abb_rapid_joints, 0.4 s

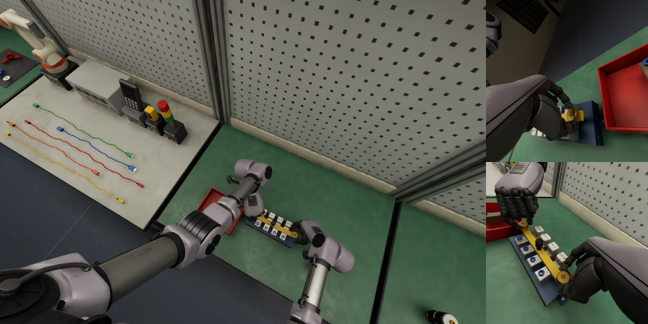R joints 1 -9 81 24 -62 -33, 421 -102 907, -20 23 -95, 86 51 -6, 12, tips 12 27 124, 22 65 125, 5 44 64, -12 41 57, -27 39 53. L joints 29 -10 42 24 -98 -151, 419 86 907, 6 -24 -97, 88 47 -6, 12, tips 14 -28 124, 22 -66 125, 5 -44 66, -12 -41 58, -27 -38 53. Torso joints 714. Base. Camera 215 29 1806, 39 21 -90, 47 -88 0
T_ROB_R: MoveAbsJ [1.3,-8.9,81.3,23.5,-62.3,-32.9], vmax, fine, tool0;
T_ROB_R: g_MoveTo 12.1;
T_ROB_R: Set_thumb [11.9,27.1,123.8];
T_ROB_R: Set_index [22.1,64.9,125.0];
T_ROB_R: Set_middle [5.0,43.6,64.5];
T_ROB_R: Set_ring [-11.6,41.2,57.2];
T_ROB_R: Set_little [-27.5,39.0,52.9];
T_ROB_L: MoveAbsJ [28.8,-10.4,41.7,23.5,-98.3,-151.2], vmax, fine, tool0;
T_ROB_L: g_MoveTo 11.9;
T_ROB_L: Set_thumb [14.0,-27.7,124.1];
T_ROB_L: Set_index [22.1,-65.7,124.9];
T_ROB_L: Set_middle [5.0,-43.5,66.2];
T_ROB_L: Set_ring [-11.5,-40.9,58.3];
T_ROB_L: Set_little [-27.3,-38.4,53.4];
Set_torso [713.8];
Set_base [0.0,0.0,0.0];

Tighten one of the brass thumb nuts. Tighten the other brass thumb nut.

T_ROB_R: MoveAbsJ [10.2,-8.5,72.8,28.3,-79.6,-79.2], vmax, fine, tool0;
T_ROB_R: g_MoveTo 15.7;
T_ROB_R: Set_thumb [11.9,24.1,123.8];
T_ROB_R: Set_index [22.1,65.9,125.0];
T_ROB_R: Set_middle [5.0,43.6,64.6];
T_ROB_R: Set_ring [-11.7,41.0,57.2];
T_ROB_R: Set_little [-27.5,38.9,53.0];
T_ROB_L: MoveAbsJ [15.3,-9.5,65.3,28.3,-87.6,-104.1], vmax, fine, tool0;
T_ROB_L: g_MoveTo 14.4;
T_ROB_L: Set_thumb [15.0,-25.7,124.1];
T_ROB_L: Set_index [22.1,-66.7,124.9];
T_ROB_L: Set_middle [5.0,-43.5,66.3];
T_ROB_L: Set_ring [-11.6,-40.9,58.4];
T_ROB_L: Set_little [-27.3,-38.4,53.5];
